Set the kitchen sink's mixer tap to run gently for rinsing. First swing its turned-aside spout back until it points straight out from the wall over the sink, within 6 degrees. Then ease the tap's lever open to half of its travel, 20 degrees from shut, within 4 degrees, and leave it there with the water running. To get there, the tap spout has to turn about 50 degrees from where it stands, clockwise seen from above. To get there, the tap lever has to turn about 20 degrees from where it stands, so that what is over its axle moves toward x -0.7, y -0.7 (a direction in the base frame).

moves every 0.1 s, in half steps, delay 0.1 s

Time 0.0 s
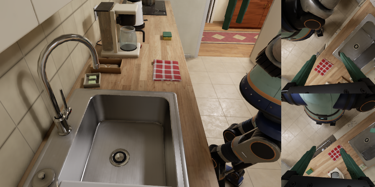C540 R605539452500600500426500433080e669506470 L575555402500600500425500433080e587520336

hold
R500504500 L500504500
R500516500e500516500 L500516500e500516500
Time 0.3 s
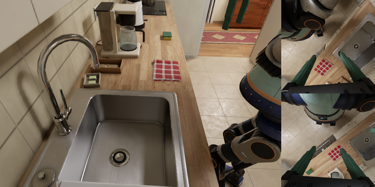C540 R605539452500600500426500433080e669506470 L575555402499600500425500433080e587520336

R500530500e499534499 L500532500e501532501
R500544500e500542500 L500544500e500542500
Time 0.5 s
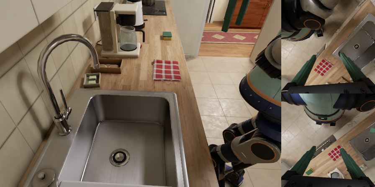C540 R605542452500600500426500433080e669509470 L575559402500600500425500433080e587523336

R500554500e503542506 L500552500e497546497
R500550500e503542506 L500550500e497546497
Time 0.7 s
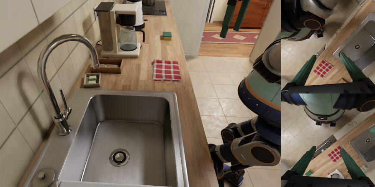C540 R605547452500600500426500433080e669512471 L575563402500600500425500433080e587526336

R500542500e500542500 L500542500e499542499
R500540500e500540500 L500540500e500542500
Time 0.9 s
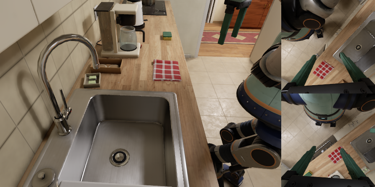C540 R605552452500600500426500433080e669516471 L575568402500600500425500433080e586531335

R500538500e500540500 L500538500e500540500
R500538500e499540499 L500538500e500538500
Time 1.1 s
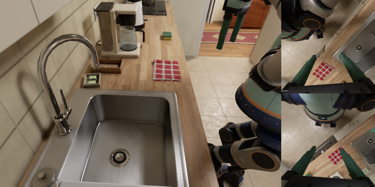C540 R605558452500600500426500433080e669523471 L575574402500600500425500433080e586538335

R500540500e500540500 L500540500e500540500
R500538500e499540499 L500538500e501540501
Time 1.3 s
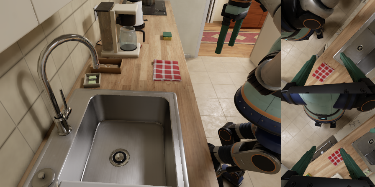C540 R605561452500600500426500433080e669525471 L575577402500600500425500433080e586540335

R500530500e497542494 L500528500e504536504
R500514500e497526494 L500514500e504522504
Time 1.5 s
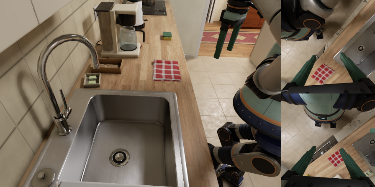C540 R605565452500600500426500433080e669530471 L575581402500600500425500433080e586544335

hold
hold
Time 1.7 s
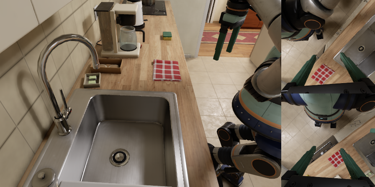C540 R605566452500600500426500433080e669533470 L575582402500600500425500433080e587547336

hold
hold
L477500501502494504500e484508499
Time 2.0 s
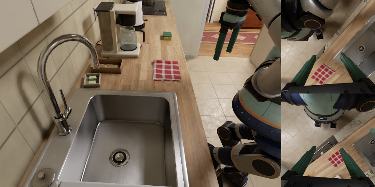C540 R605566452500600500426500433080e669533470 L575582402500600500425500433080e587547336

L452500502503488511500e470514500
L425500505505482518500
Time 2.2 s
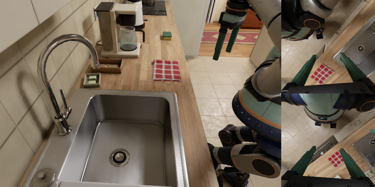C540 R605566452500600500426500433080e669533470 L573582402498600501427499432080e586547336

L408500506507476522500
L398496508508474524500
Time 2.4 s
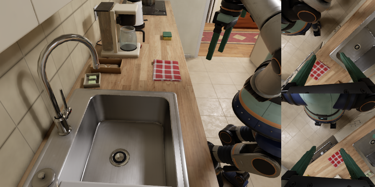C540 R605566452500600500426500433080e669533470 L565582403492600502431496427080e583549336

L394494507508474524500
L393494505507472525500
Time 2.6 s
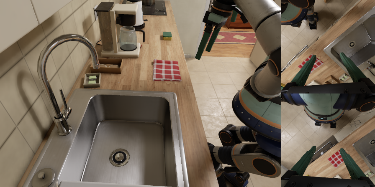C540 R605566452500600500426500433080e669533470 L554581403483598504439493421080e581549337

L394492507507472525500
L393490508508474526500
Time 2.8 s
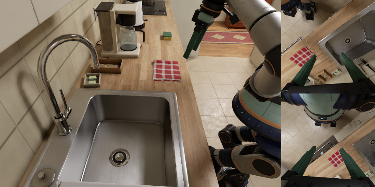C540 R605566452500600500426500433080e669533470 L539581404472596504451489413080e579548339

L391490507507474528500
L390490506507472528500e474500523
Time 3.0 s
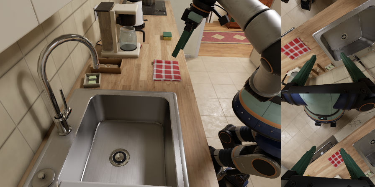C540 R605566452500600500426500433080e669533470 L531580405465594504458488410080e578548340

L393488505508472526500
L393490505508472526500
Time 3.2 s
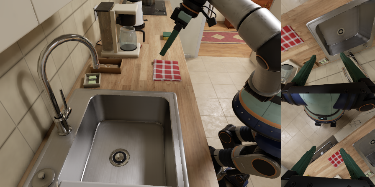C540 R605566452500600500426500433080e669533470 L519579405456590502469487406080e575548343

L391490504508472526500e468504530
L393494503508472526500e462510530
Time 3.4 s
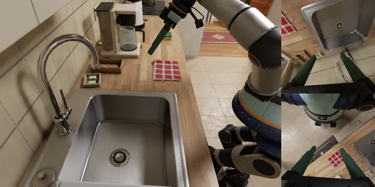C540 R605566452500600500426500433080e669533470 L507578406447585500480487403080e573547346

L391498501508472526500
L395498500507474528500
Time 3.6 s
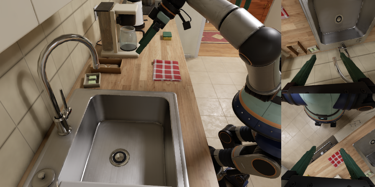C540 R605566452500600500426500433080e669533470 L495577406440580496492489401080e569548350

L398502499507474528500e467508540
L399512495507474525500e459520536
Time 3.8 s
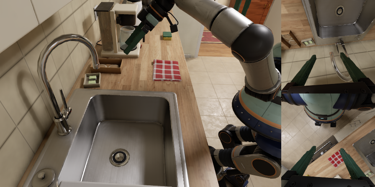C540 R605566452500600500426500433080e669533470 L484577406433574492503491400080e566548354

L408520492507476522500e465520533
L430520491507480519500
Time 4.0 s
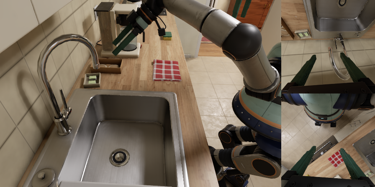C540 R605566452500600500426500433080e669533470 L473578405428568487513495401080e561550359

L456516492505486515500
L477510495
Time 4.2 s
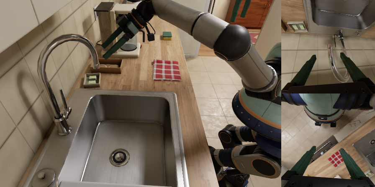C540 R605566452500600500426500433080e669533470 L464581404424562482523499403080e558552363

hold
hold
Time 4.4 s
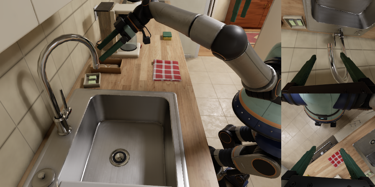C540 R605566452500600500426500433080e669533470 L462582404423561481524500403080e557552363

hold
L488506492500498503470
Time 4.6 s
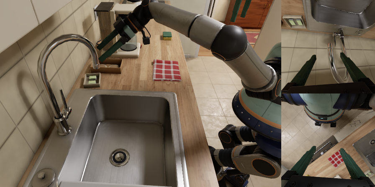C540 R605566452500600500426500433080e669533470 L462582404423561481524500403080e557552363

L477514484500494506460
L468520479499492507460
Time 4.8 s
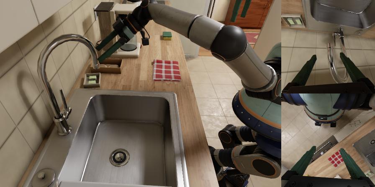C540 R605566452500600500426500433080e669533470 L460583402422560480525500403073e557552363

L465522479498492509463
L468520485497494506500
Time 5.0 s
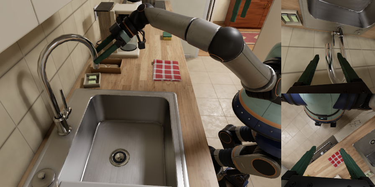C540 R605566452500600500426500433080e669533470 L456586400421557476529500404050e555554365

L474516490
L487510496
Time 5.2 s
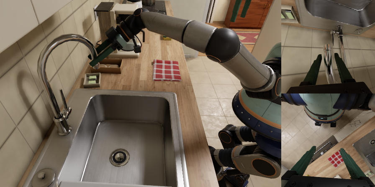C540 R605566452500600500426500433080e669533470 L453587399421556475530500405037e554555365

L496504499
hold
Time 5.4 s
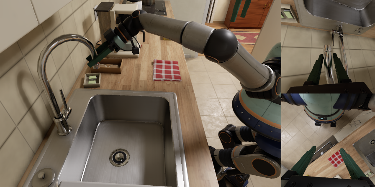C540 R605566452500600500426500433080e669533470 L452588398421556475530500405031e554555366

L500500500500500500488
hold
hold
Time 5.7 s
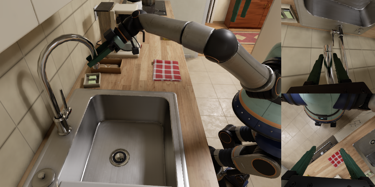C540 R605566452500600500426500433080e669533470 L452588398421556475530500405031e554555366

hold
L503500497
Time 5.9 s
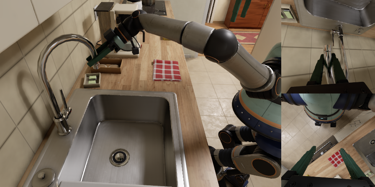C540 R605566452500600500426500433080e669533470 L452588398421556475530500405023e554555366

L515500484500500500495
L530500467500498500500
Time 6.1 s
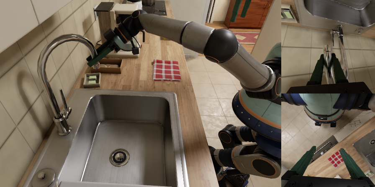C540 R605566452500600500426500433080e669533470 L452588398421556475530500405023e554555366

L539500451
L540500441500496500500
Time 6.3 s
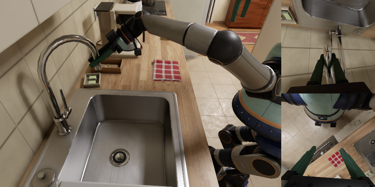C540 R605566452500600500426500433080e669533470 L455588395421555475530500405023e556555361

R500500500 L535500437
L529500435501494499500e520522440
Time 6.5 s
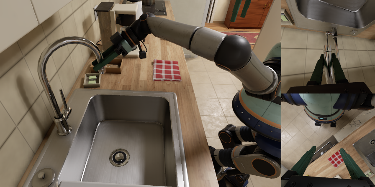C540 R605566452501600500426500433080e669533470 L460588389420555475530500405023e558555354

L525500431
L521500430501496499500
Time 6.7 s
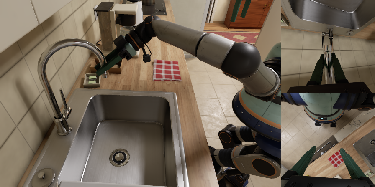C540 R605566452500600500426500433080e669533470 L463588382421555474531500405023e561558347

L514500431501496499500
L509500433
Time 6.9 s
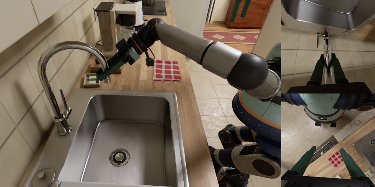C540 R605566452500600500426500433080e669533470 L466588374421555473532500405023e563561340

L505500440
L502500450501496499500
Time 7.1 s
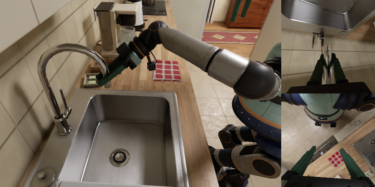C540 R605566452500600500426500433080e669533470 L467588367422556473533500406023e566563335

L499500472
L500500492501498501500
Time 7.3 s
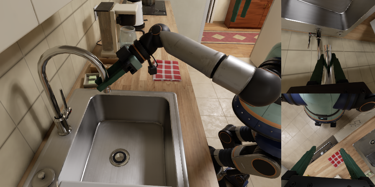C540 R605566452500600500426500433080e669533470 L467588362422556472534500406023e568565332

hold
hold
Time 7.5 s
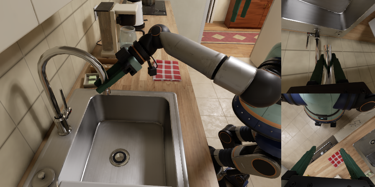C540 R605566452500600500426500433080e669533470 L467588360422556471534500406023e568565332

L500500500500500500521
hold
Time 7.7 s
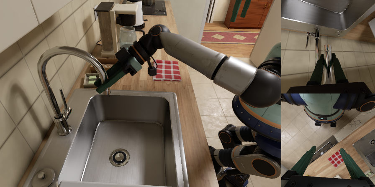C540 R605566452500600500426500433080e669533470 L467588360422556471534500406023e568565332

hold
hold
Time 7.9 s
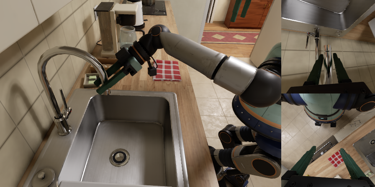C540 R605566452500600500426500433080e669533470 L467588360422556471534499406036e568565332

L503500503
L517502508
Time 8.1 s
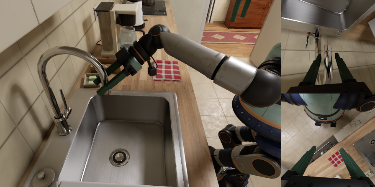C540 R605566452500600500426500433080e669533470 L467588360422556471534500406044e568565332

L536504514
L552512523
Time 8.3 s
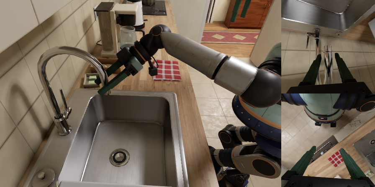C540 R605566452500600500426500433080e669533470 L468588361422556471534500406044e569565332

L558524531
L539542538499500501500
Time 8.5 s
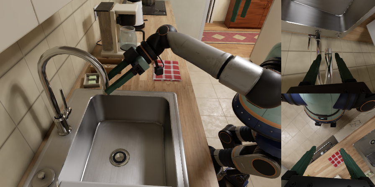C540 R605566452500600500426500433080e669533470 L474589364422555471534500406044e571564330

L511558542497500503500
L477560541496502504500
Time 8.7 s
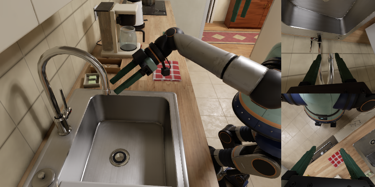C540 R605566452500600500426500433080e669533470 L479595369421554471534500406044e570564331

L449548535495502506500
L434536532493504507500
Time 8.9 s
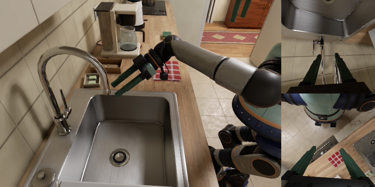C540 R605566452500600500426500433080e669533470 L477600372420553471534499406044e568565332

L425526529492504509500
L419516527492504509500
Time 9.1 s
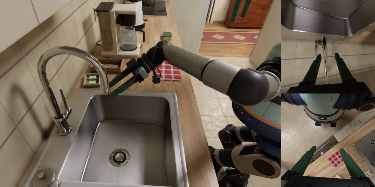C540 R605566452500600500426500433080e669533470 L468605376418549470532497405044e559568339

L418508525493504507500
L416500524493504507500
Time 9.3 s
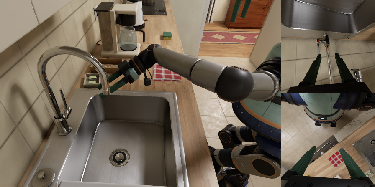C540 R605566452500600500426500433080e669533470 L461607378417547470532495405044e556569342

L415496523495504506500
L416496518497504506500
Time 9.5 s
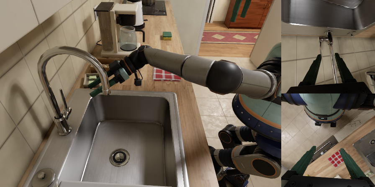C540 R605566452500600500426500433080e669533470 L452607381416544469531493405044e552568349

L421494512
L437494510
